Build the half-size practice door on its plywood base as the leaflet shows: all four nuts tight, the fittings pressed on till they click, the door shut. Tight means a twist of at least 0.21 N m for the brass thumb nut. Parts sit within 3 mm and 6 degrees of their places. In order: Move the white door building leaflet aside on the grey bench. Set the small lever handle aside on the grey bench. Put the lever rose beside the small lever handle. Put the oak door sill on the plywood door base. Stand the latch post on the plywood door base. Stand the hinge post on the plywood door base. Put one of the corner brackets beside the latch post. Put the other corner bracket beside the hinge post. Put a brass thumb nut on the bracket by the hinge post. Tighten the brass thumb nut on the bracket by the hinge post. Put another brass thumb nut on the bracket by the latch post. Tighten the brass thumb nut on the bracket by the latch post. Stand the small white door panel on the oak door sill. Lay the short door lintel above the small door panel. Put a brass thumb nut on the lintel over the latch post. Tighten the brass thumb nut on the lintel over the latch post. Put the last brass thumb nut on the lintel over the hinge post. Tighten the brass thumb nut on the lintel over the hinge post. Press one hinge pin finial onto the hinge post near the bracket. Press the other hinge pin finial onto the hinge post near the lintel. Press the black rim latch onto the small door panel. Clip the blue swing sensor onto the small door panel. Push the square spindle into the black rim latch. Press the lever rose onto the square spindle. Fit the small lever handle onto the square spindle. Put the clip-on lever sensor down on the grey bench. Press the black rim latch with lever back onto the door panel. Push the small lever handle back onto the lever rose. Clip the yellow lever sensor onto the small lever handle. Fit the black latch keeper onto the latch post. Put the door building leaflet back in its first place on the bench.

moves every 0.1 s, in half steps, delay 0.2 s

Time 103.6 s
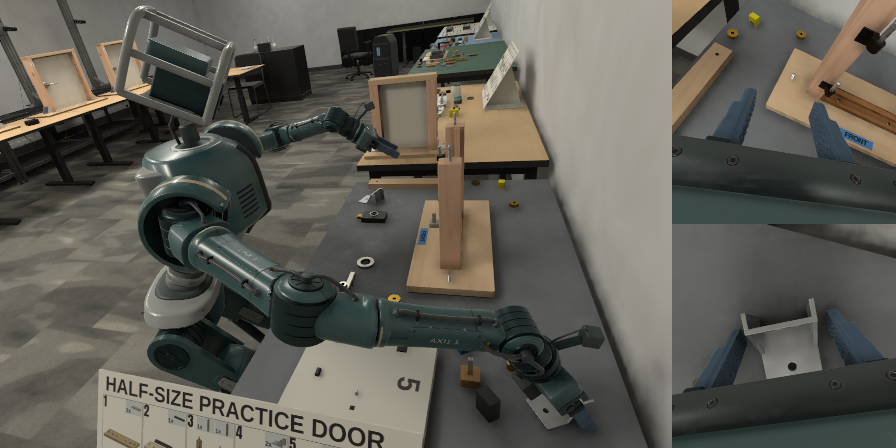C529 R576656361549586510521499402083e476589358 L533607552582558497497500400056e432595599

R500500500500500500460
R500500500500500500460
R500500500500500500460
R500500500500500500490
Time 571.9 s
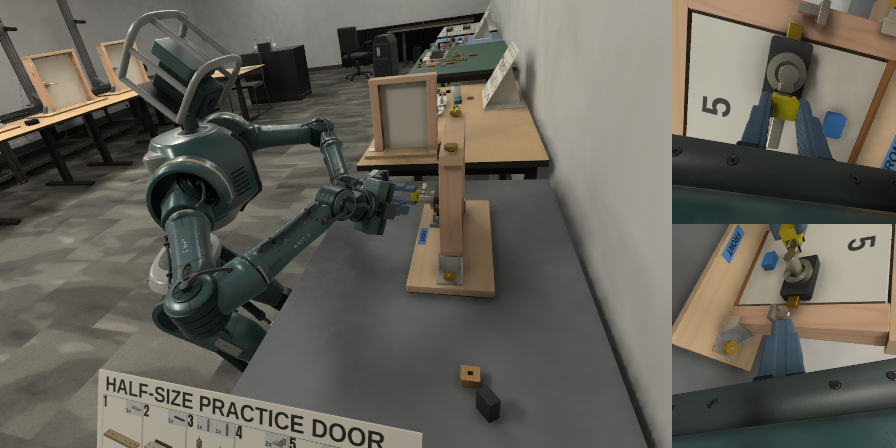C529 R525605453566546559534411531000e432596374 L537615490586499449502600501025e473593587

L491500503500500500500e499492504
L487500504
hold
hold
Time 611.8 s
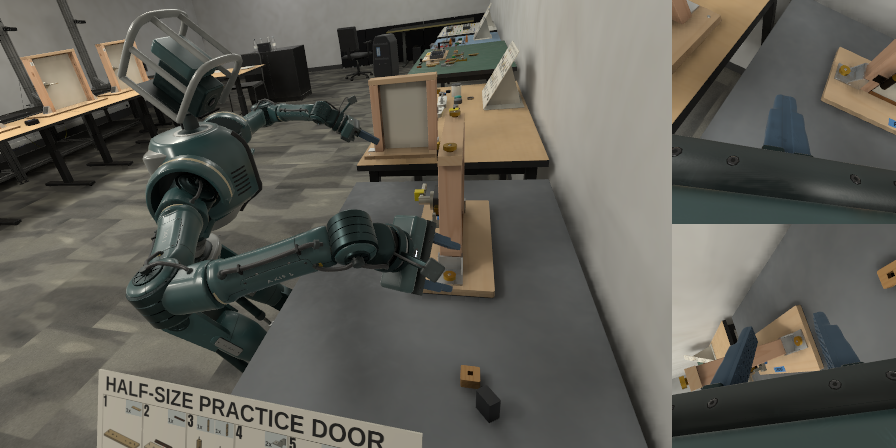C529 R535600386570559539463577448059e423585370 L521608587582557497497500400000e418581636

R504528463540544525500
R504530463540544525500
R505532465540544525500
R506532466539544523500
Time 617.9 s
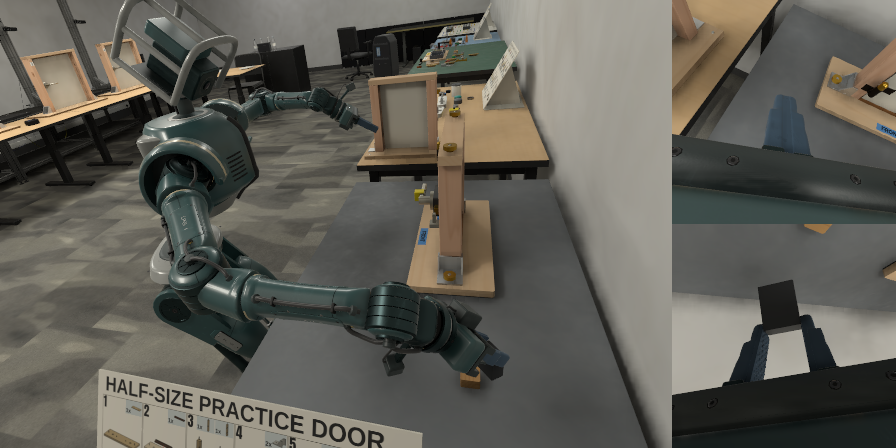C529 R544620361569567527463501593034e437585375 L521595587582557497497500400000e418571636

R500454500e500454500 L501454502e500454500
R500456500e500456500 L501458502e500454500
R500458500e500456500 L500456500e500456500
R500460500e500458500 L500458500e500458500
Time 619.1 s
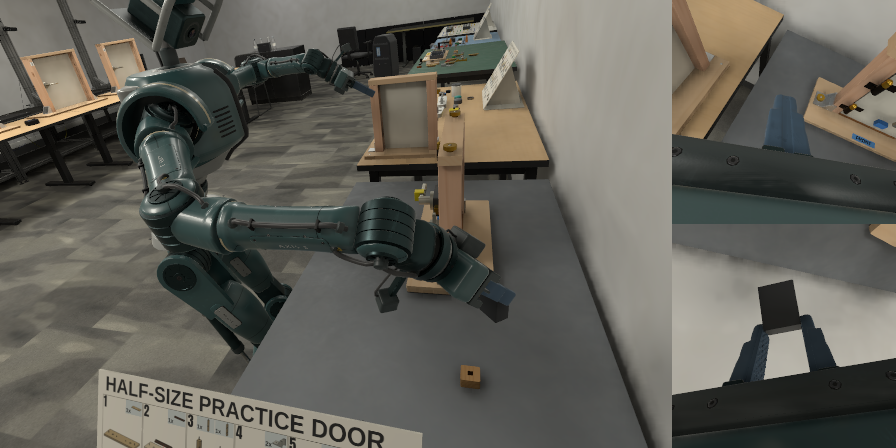C529 R544591361569567527463501593034e437556375 L521566587582557497497500400000e418542636

R500456500e500456500 L500458500e500456500
R500460500e500456500 L500460500e500456500
R500466500e501460502 L500466500e500458500
R500478500e500470500 L498478501e500470500
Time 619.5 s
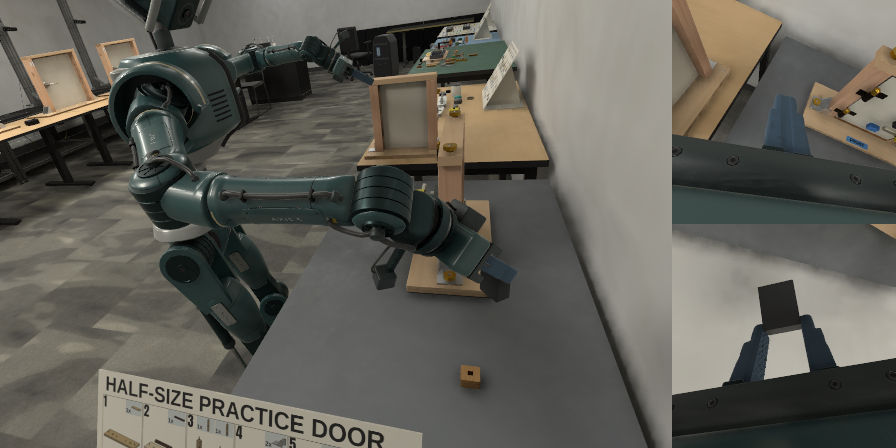C529 R544582361569567527463501593034e437547375 L521557587582557497497500400000e418532636

R500488500 L498490501e500484500
hold
hold
hold
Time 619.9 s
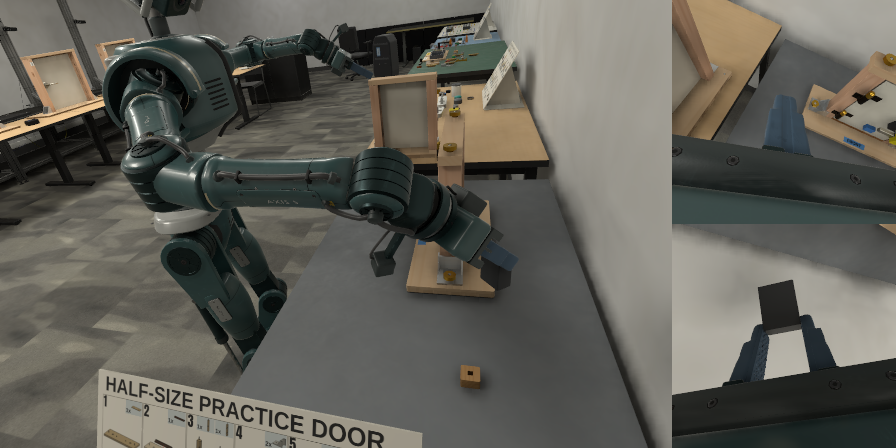C529 R544578361569567527463501593034e437540375 L521553587582557498497500400000e418526636

L500498500 B495502500
B483506500
B469510501
B462511502
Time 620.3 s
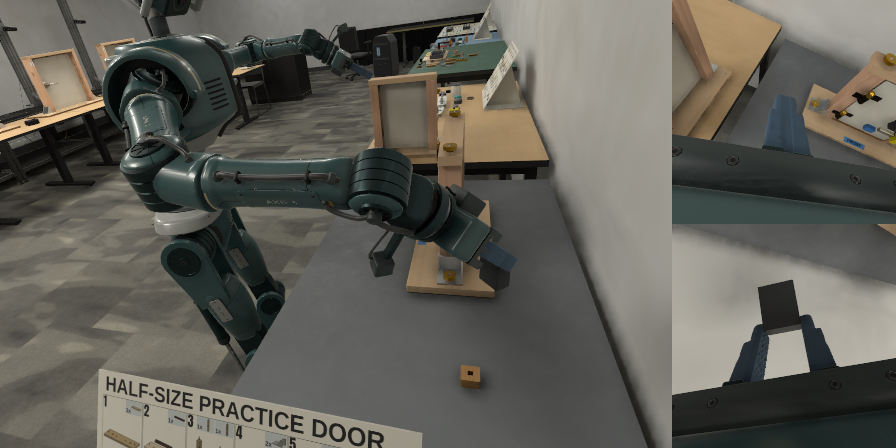C529 R543578361569568527463500593034e436540375 L520553587582557498497500400000e417526636

B466510501
B479507500
hold
hold
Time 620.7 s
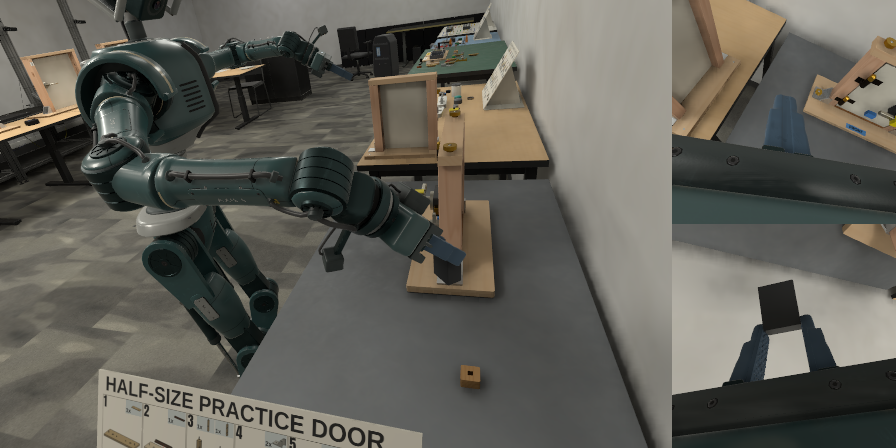C529 R528577366569567527463501593034e422540379 L504553592582556498497500400000e403526640

hold
hold
hold
hold
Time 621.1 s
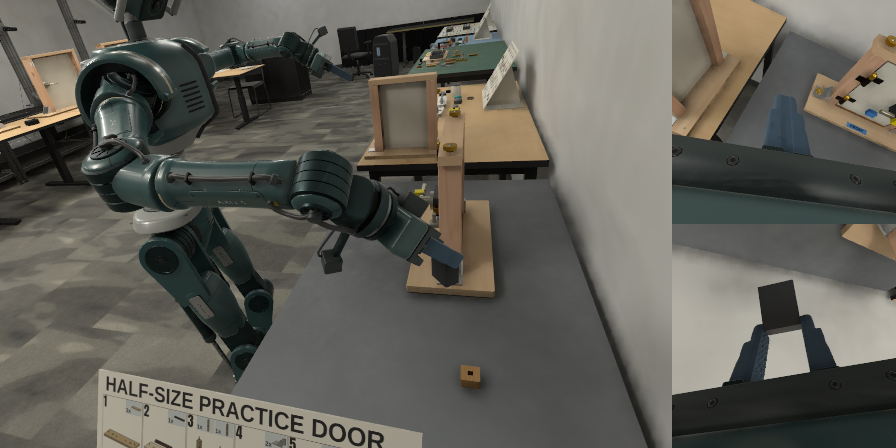C529 R528578366569567527462500593034e421540380 L504553591582557498497500400000e401526640

hold
R501502515487486500500
R502504531472470499500
R503506541461458498500
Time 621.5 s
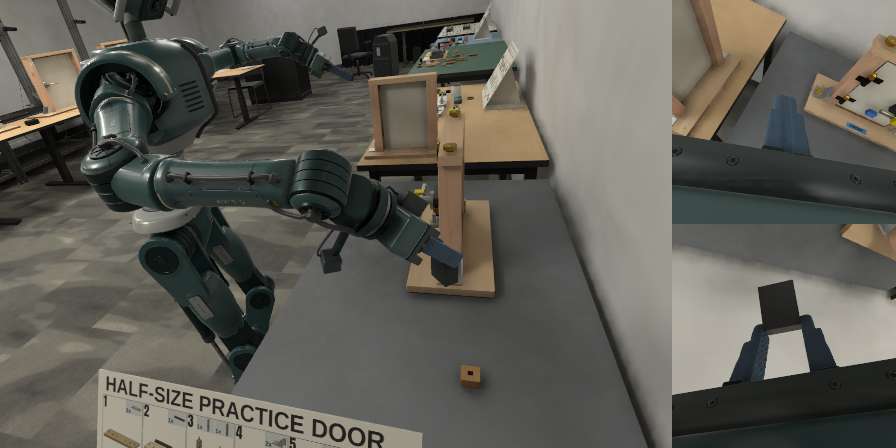C529 R528578366568568527462501592034e421540380 L504553592582557498497500400000e401526640

R502506546460450499500
R503508547460448499500
R501510548459446497500
R502512550456440495500
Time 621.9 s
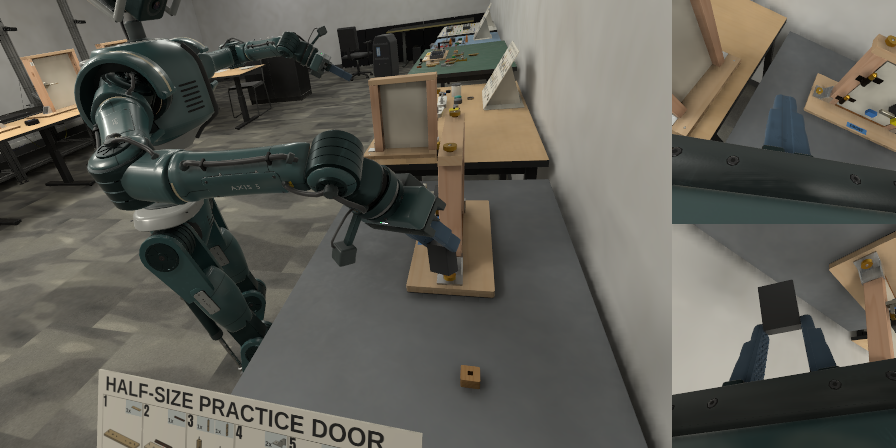C529 R529579375560575528435526571034e423540380 L504553592582557498497500400000e401526640

R501514554454434494500
R502516556452430495500
R499516555452428495500
R499516553454426494500
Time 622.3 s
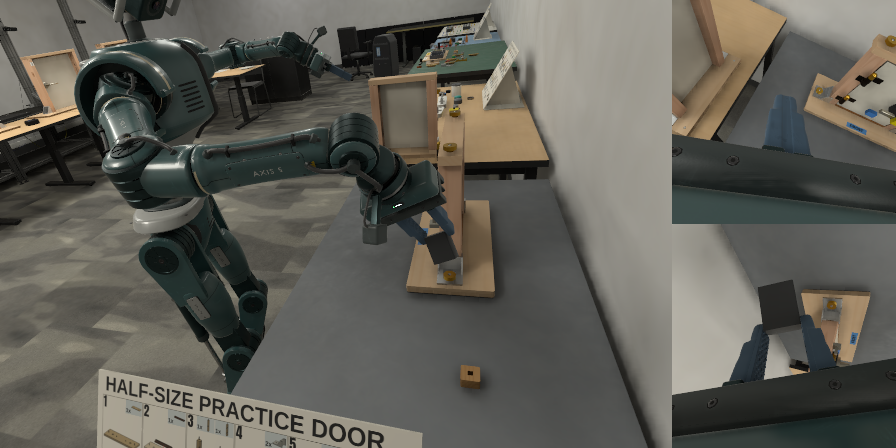C529 R529582386550582527414546523034e426541382 L504553592582557498497500400000e401526640

R500516551455426492500e516500510
R500516551456426494500e516494510
R499514549458426493500
R499514549458424493500
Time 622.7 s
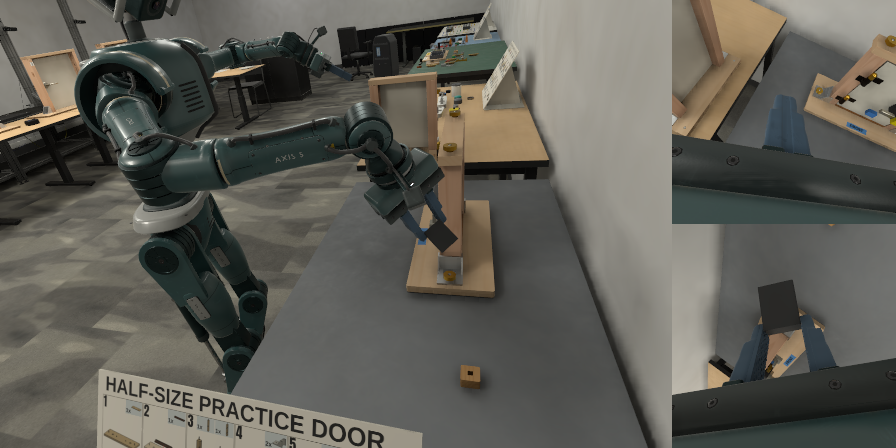C529 R529586398542588521422547459034e430542385 L504553592582557498497500400000e401526640

R499514549458424493500
R501514548458424495500
R501512546460424494500
R501512546460422494500
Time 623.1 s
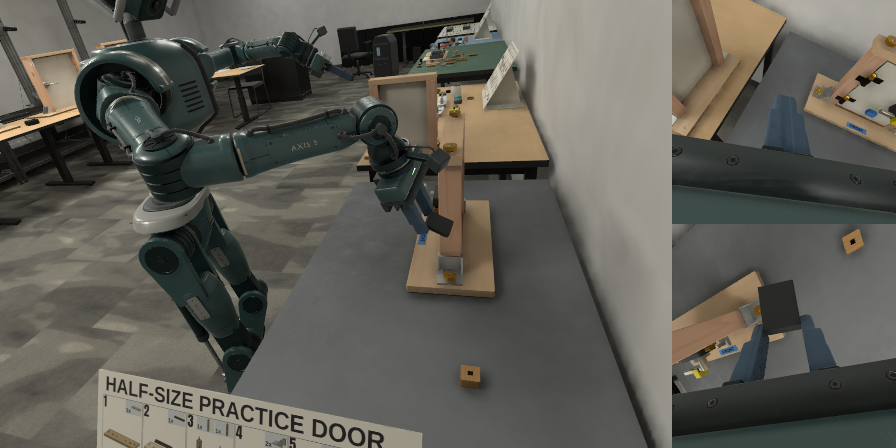C529 R529589408536592513462528412034e434542387 L504553592582557498497500400000e401526640

R502512546460422494500
R503510547458424495500
R503508547458424495500e520494515
R503508547458424495500
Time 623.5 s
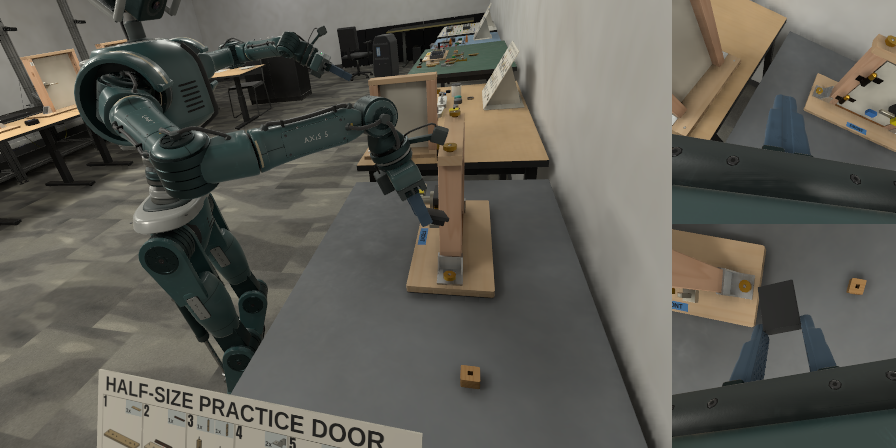C529 R529592418535594505518499402034e438543391 L504553592582557498497500400000e401526640

R505508547458424495500
R506508549459424497500
R506506549457424497500
R506504549456426495500
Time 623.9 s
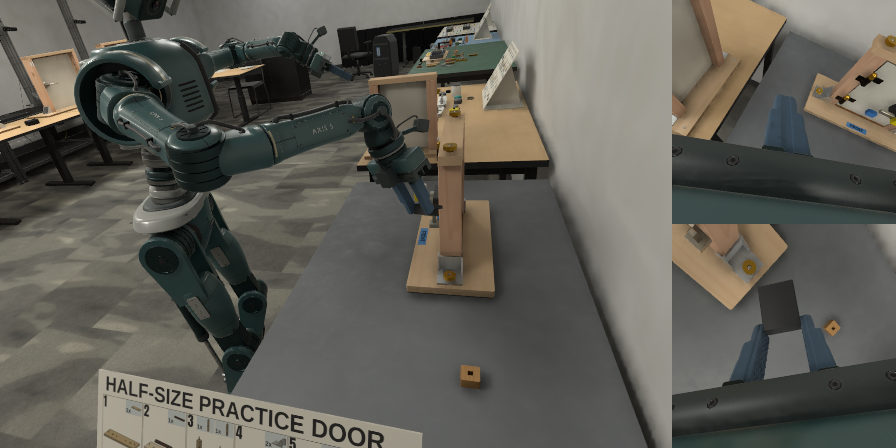C529 R530594429538592496567469432034e443543394 L504553592582557498497500400000e401526640

R504504551456426495500
R505504553454426496500e524490522
R507502553453428497500
R505502553451428497500
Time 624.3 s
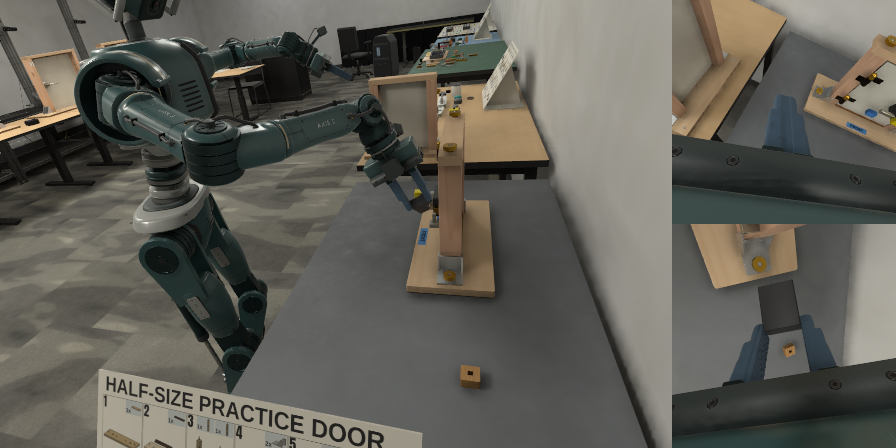C529 R531595439546588489588453491034e447543398 L504553592582557498497500400000e401526640

R505502553450430495500
R504500556448430494500
R502502558446432495500
R502504558444434495500
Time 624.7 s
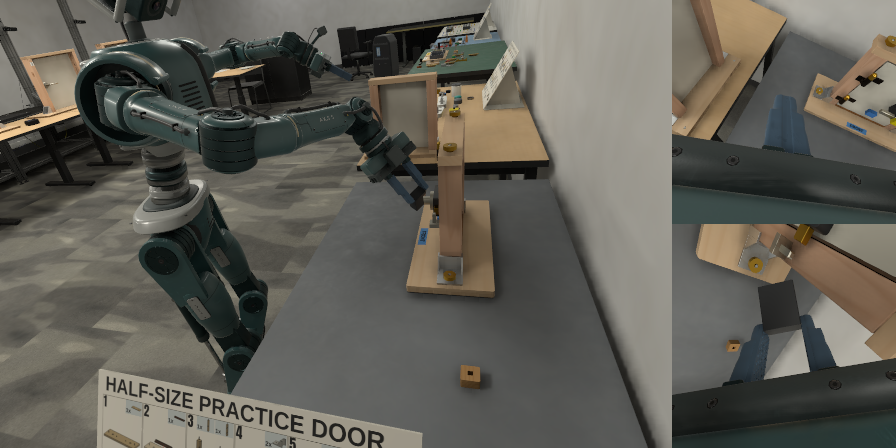C529 R532595451556581483575459553034e452541404 L504553592582557498497500400000e401526640

R503508554444438495500
R514512542454450494500e522492535
R526514527467464496500e519492532
R532514508480482498500
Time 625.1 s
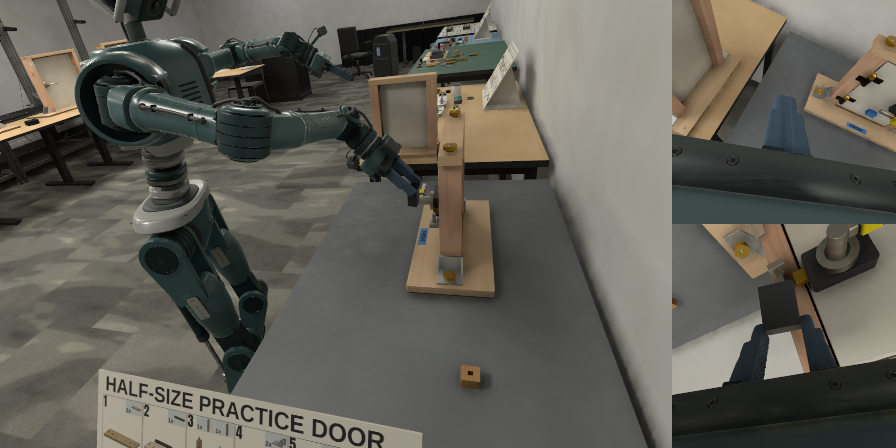C529 R533597463568571480538489592034e457540411 L504553592582557498497500400000e401526640

R528512497
R517506494
hold
hold
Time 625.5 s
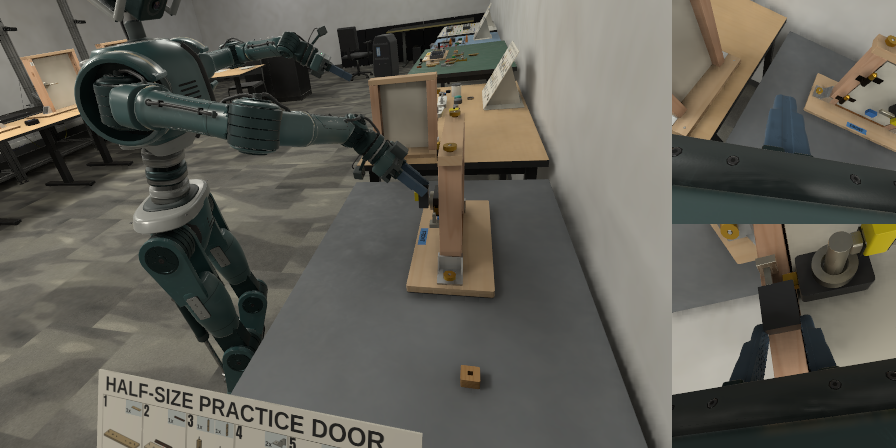C529 R540600465571567480527500596034e460539416 L504553592582557498497500400000e401526640

hold
R513502494
R525504487503502501500
R524510490
R513514496
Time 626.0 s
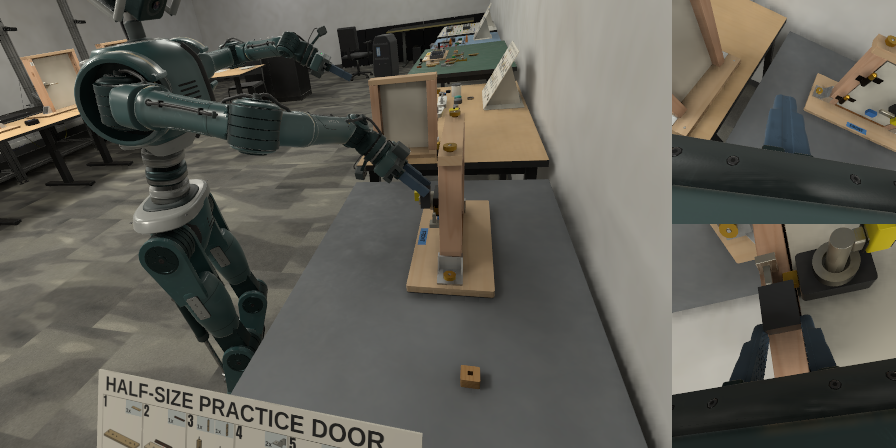C529 R541600464571567480527500596034e460539417 L504553592582557498497500400000e401526640

R506510498
hold
hold
R500506500
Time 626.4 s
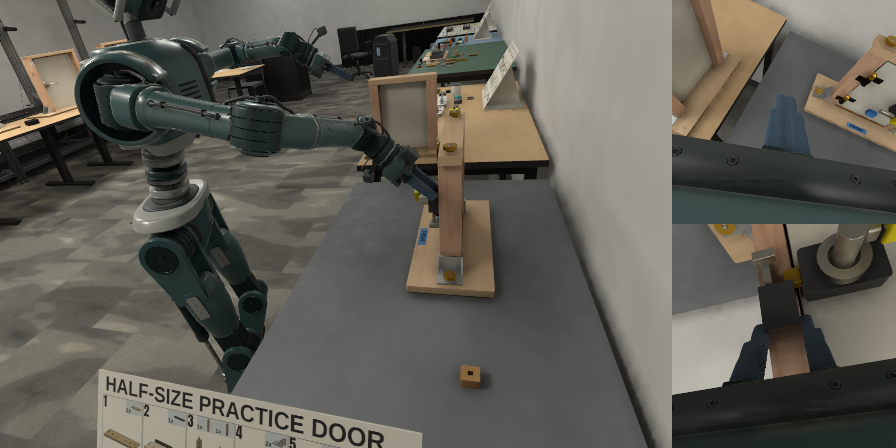C529 R544602462570568480528499596034e461540418 L504553592582557498497500400000e401526640

R499514498
R500518500
R500516500
hold
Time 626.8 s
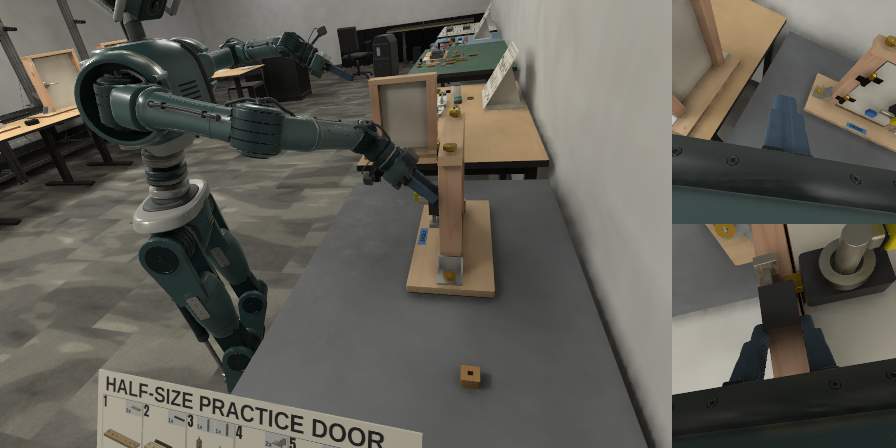C529 R544604462571568480528499596034e461541418 L504553592582557498497500400000e401526640

hold
hold
R500500500500500500514
R500500500500500500510
hold
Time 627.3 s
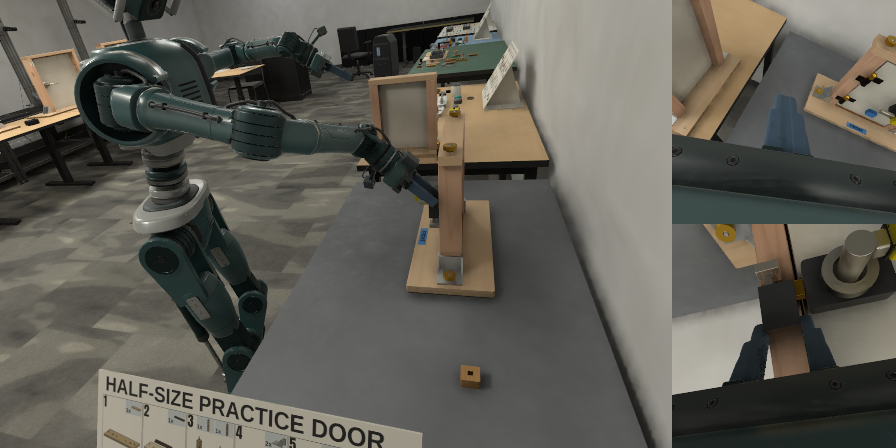C529 R544606462571568480528499596034e461542419 L504553592582557498497500400000e401526640

hold
hold
hold
hold
hold
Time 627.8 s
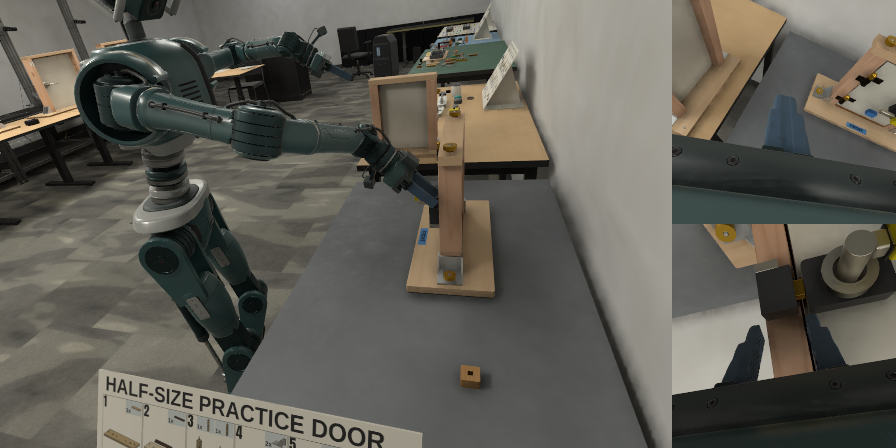C529 R544606462571568480528499596044e461542419 L504553592582557498497500400000e401526640

R489488504500500500510
R473474507
R456458506
R442452498502504499500
R435458469513524502500
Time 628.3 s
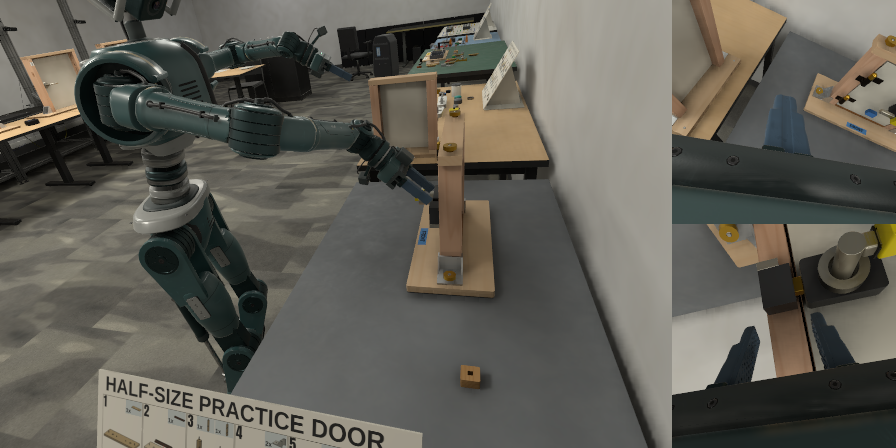C529 R540602463571568480528499596054e460541417 L504553592582557498497500400000e401526640

R432470436524546503500
R432480415528558501500
R431486407528562501500e455494439
R434488402527564499500e451492440
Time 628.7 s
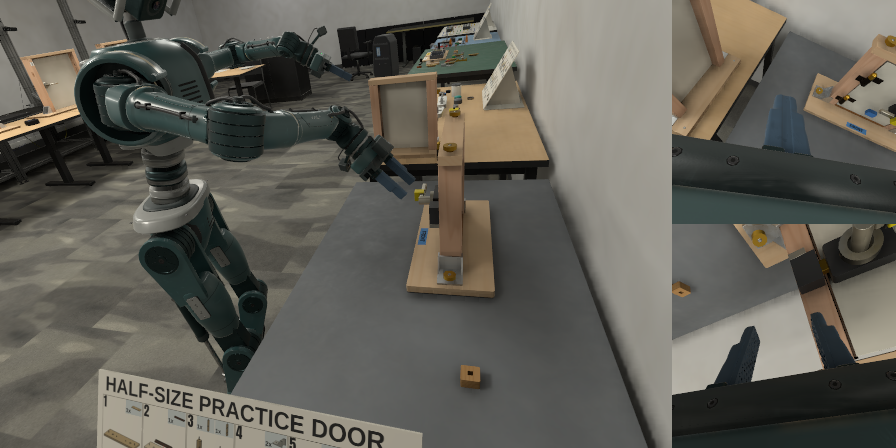C529 R526594454565571473548488587054e455538407 L504553592582557498497500400000e401526640

R435488399524566496491e451492447
R434492397523568494500
R436492397525568494500
R438492394525570492500
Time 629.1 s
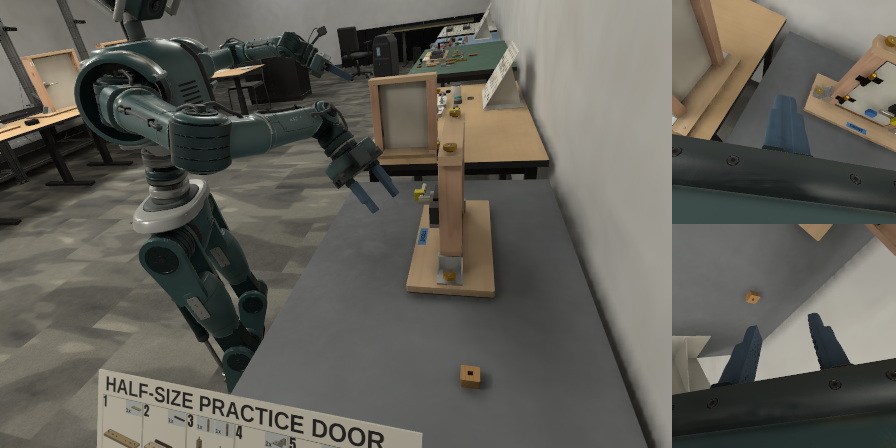C529 R512591434551577461581473552045e445536395 L504553592582557498497500400000e401526640

R438494394520572491500
R440494394518572490500
R442494395515570489500
R442494395513570487500
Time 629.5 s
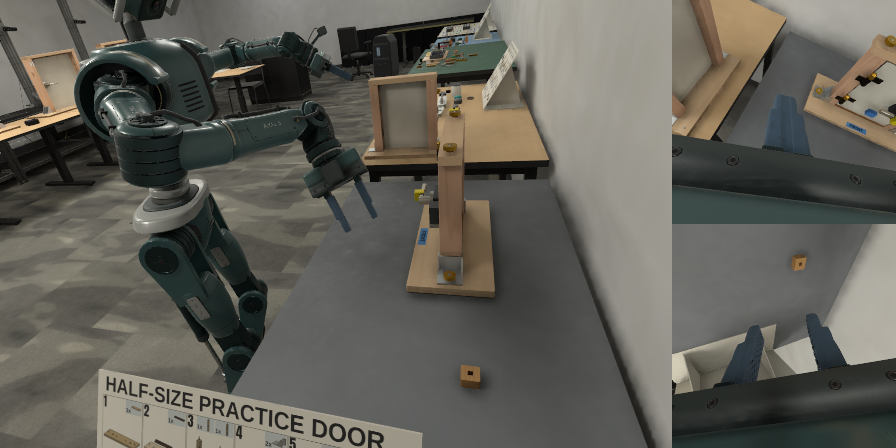C529 R498590411533582453592462499045e431535384 L504553592582557498497500400000e401526640

R444494394512568485500
R446494394510566484500
R447492396508566485500
R447494396506566485500
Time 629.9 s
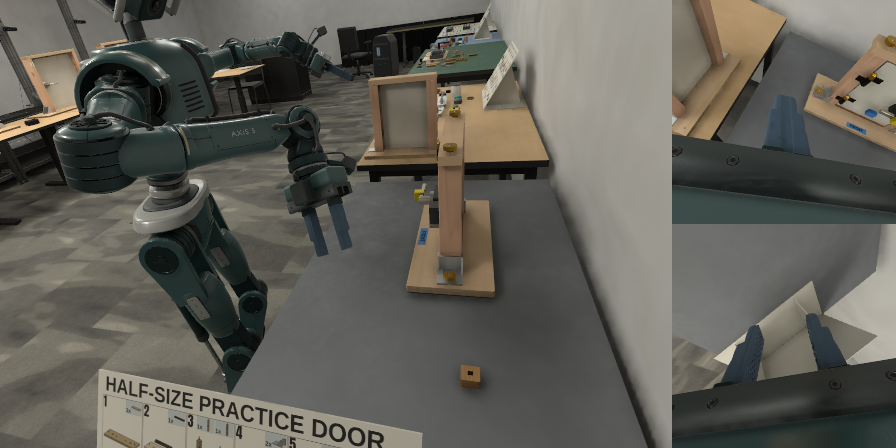C529 R486588388516584449575455450045e416532377 L504553592582557498497500400000e401526640

R450494394503564484500
R452494394501560483500
R454494393501556483500
R454494393501554483500
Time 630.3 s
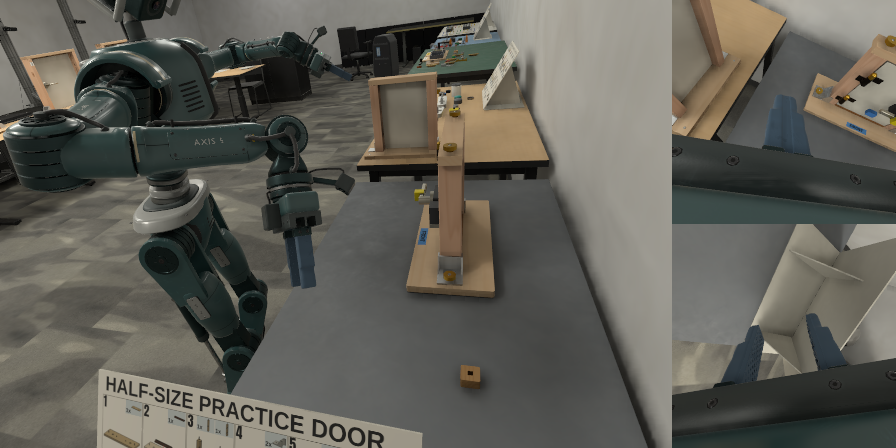C529 R475587365501586448537452421045e404528374 L504553592582557498497500400000e401526640

R455496397499554484500
R460496406498548486500
R466496416496542489500
R473496437497532492500
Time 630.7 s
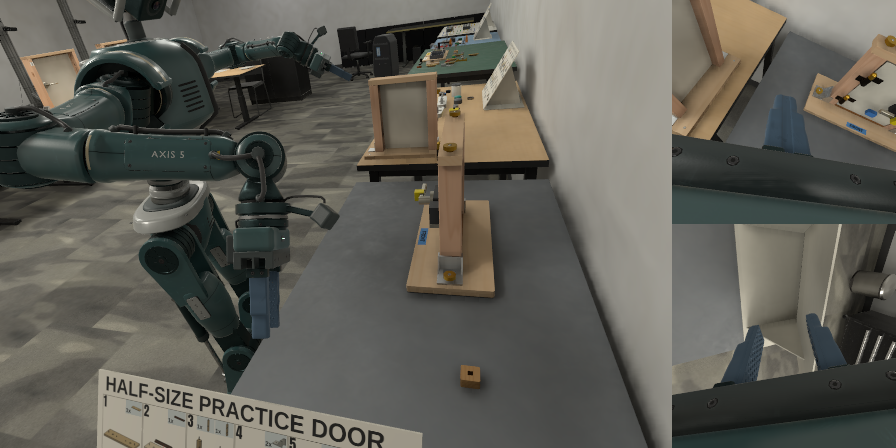C529 R465586342491586450496450414045e397526373 L504553592582557498497500400000e401526640

R482498459498520494500
R492498482497510497500
R498500494
R500500500500500500500
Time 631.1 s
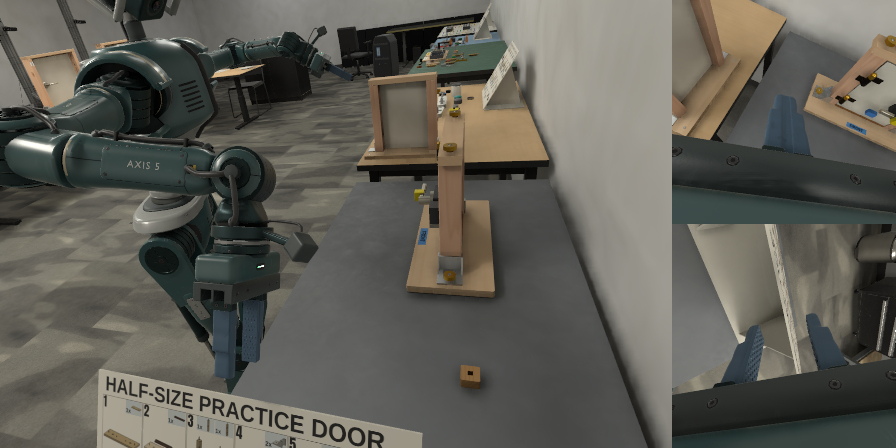C529 R460586330485586452475450417045e396525373 L504553592582557498497500400000e401526640

hold
hold
R500514494
R498528486
R495540478500502500500
